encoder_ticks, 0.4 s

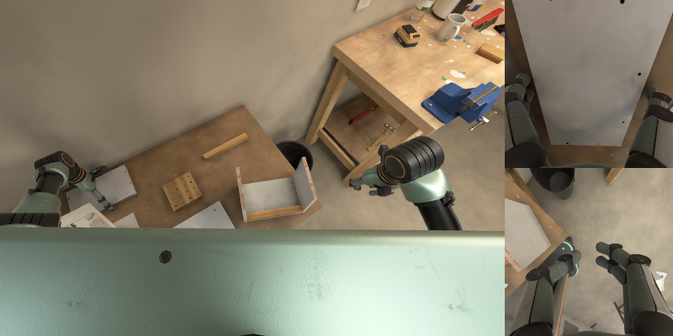R joints -17 35 137 26 -110 121, 324 -332 237, 10 -14 -98, -14 -98 13, 21, tips 0 -20 145, 12 18 147, -12 18 147. L joints 14 39 41 43 -66 1, 388 600 11, 0 -1 -100, -85 -53 0, 126, tips 0 89 137, 12 -88 138, -12 -88 138. Torso joints 841. Base. Camera 114 1 821, 42 0 -91, 1 -100 0
1855,2447,3612,2342,793,3422,21,0,-20,145,12,18,147,-12,18,147,2203,2493,2519,2535,1299,2057,126,0,89,137,12,-88,138,-12,-88,138,841,0,0,2048

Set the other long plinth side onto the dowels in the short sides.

1855,2446,3611,2341,793,3421,20,0,-19,145,12,19,147,-12,17,147,2217,2486,2492,2529,1310,2045,126,0,89,137,12,-88,138,-12,-87,138,841,0,0,2048
